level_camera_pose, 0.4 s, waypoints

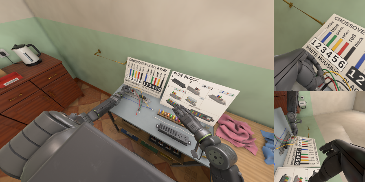R 233 456 212, 11 63 77, -70 -50 51, 81, tips 13 -10 103, 18 89 104, 3 90 105, -11 90 102, -24 88 86. L -53 632 561, 89 27 37, 39 0 -92, 0, tips 15 -34 90, 16 -43 92, 6 -37 56, -8 -34 50, -18 -33 45. Base. Head 29 50. Camera 700, 0 77 64, 100 0 0
R558614303511563577430450551081t500500500i500500500m500500500r500500500l500500500 L487658390589527537539500408000t500500500i500500500m500500500r500500500l500500500 B500500500 E500500

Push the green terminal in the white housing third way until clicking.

L486661390589528537539500408000t502488492i503512492m500499497r500499497l500499498
